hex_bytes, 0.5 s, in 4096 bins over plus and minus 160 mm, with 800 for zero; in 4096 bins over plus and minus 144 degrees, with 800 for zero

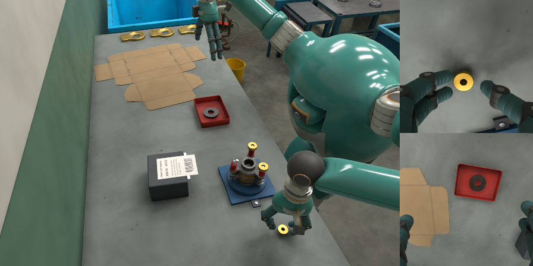R 17 443 874, 0 100 0, 41 0 -91, 126, tips 0 -75 146, 12 74 147, -12 74 147. L 205 683 353, 0 100 -1, -99 0 11, 33, tips 0 26 145, 12 -25 146, -12 -24 147. Base. Camera 715, -1 70 72, 100 1 0

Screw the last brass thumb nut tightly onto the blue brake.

8008008008008008000008008008008008008008008008007FF7F889A800800800F4C8007937F78008507F8800826806800800800
